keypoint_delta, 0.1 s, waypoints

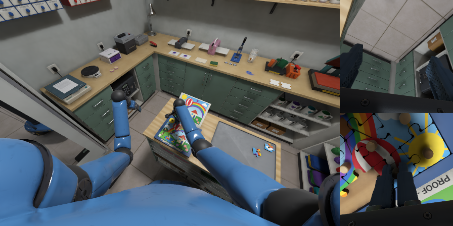R 61 782 483, 0 100 0, -53 0 85, 10. L -269 654 515, 4 94 34, -99 0 12, 94. Base. Camera 822, 0 81 59, 100 0 0

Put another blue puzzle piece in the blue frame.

R500500501511500482489500516 L500500500 B500500500
